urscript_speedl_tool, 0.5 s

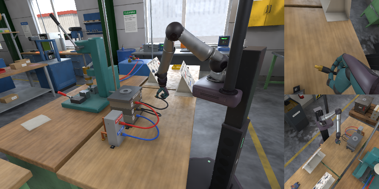R 105 565 1110, -51 86 -6, 79 50 36, 0, tips 18 34 107, 19 54 108, 7 45 63, -10 43 56, -22 42 51. Base. Camera 664, -3 42 91, 100 6 0

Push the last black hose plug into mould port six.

speedl(in_tool([-0.074, -0.142, 0.001, 0.59, -0.46, -0.38]), a=5)
rq_move(254)
set_thumb([-0.001, -0.001, 0.001])
set_index([-0.001, 0.001, 0.000])
set_middle([0.000, 0.002, -0.002])
set_ring([0.000, 0.002, 0.000])
set_little([-0.001, 0.002, -0.002])
set_base([0.000, 0.000, 0.000])
